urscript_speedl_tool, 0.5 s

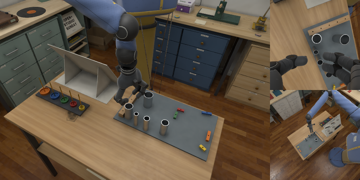R 0 642 607, 8 99 9, 79 -12 60, 35, tips 0 -30 159, 15 28 160, -15 28 160. Base. Camera 853, 2 70 72, 100 -3 0

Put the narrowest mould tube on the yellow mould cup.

speedl(in_tool([-0.031, 0.013, 0.150, 0.19, -0.03, -0.17]), a=5)
rq_move(197)
set_thumb([0.000, 0.000, 0.000])
set_index([0.000, 0.000, 0.000])
set_middle([0.000, 0.000, 0.000])
set_base([0.000, 0.000, 0.000])
